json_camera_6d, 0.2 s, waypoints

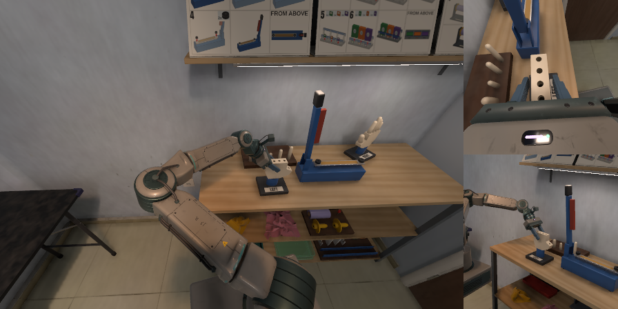R 197 48 789, 72 47 51, 9 66 -75, 48. Base. Camera 705, 0 -75 -66
{"arm": {"position": [0.197, 0.048, 0.789], "rotation": [0.687, -0.587, -0.428, 0.095, 0.657, -0.748], "gripper": 0.048}, "base": [0.000, 0.000, 0.000]}

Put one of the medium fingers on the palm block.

{"arm": {"position": [0.194, 0.033, 0.776], "rotation": [0.687, -0.585, -0.431, 0.090, 0.658, -0.748], "gripper": 0.049}, "base": [0.000, 0.000, 0.000]}
